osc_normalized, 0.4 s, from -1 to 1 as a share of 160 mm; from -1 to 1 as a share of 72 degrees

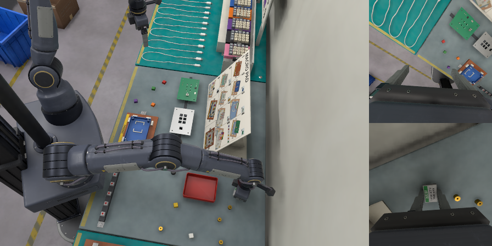R 632 -431 815, 0 0 -100, -71 -70 0, 33. L 472 302 1068, 0 0 -100, 0 -100 0, 110. Base. Camera 269 -674 1912, 21 49 -85, 93 -37 2

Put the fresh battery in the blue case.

[0.002, 0.004, 0.167, 0.000, 0.000, 0.000, 1.00, 0.000, 0.000, 0.000, 0.000, 0.000, 0.000, -1.00, 0.000, 0.000, 0.000]
